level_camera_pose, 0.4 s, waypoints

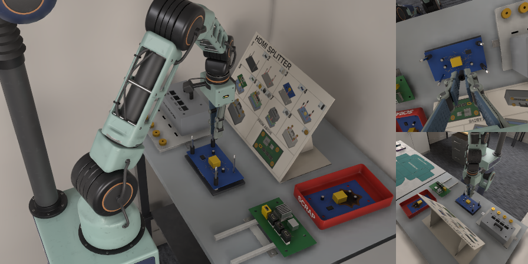R 50 970 1169, 0 100 1, -46 -1 89, 13. Base. Camera 1970, 0 64 77, 100 0 0
R513743542500600501454499589013 B500500500

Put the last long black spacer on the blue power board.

R526745530500600501454499589009
